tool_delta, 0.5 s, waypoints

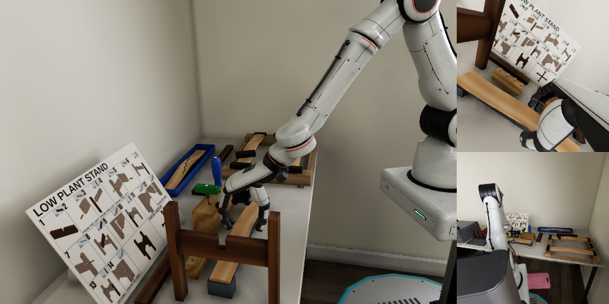R 17 548 841, -1 100 1, -95 -1 30, 63, tips 21 24 177, 34 108 178, 9 108 178, -14 57 94, -30 56 84. Camera 614, -2 36 93, 100 5 0

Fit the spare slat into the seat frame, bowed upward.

R502499499500500500485t500508500i500491500m500491500l500500500
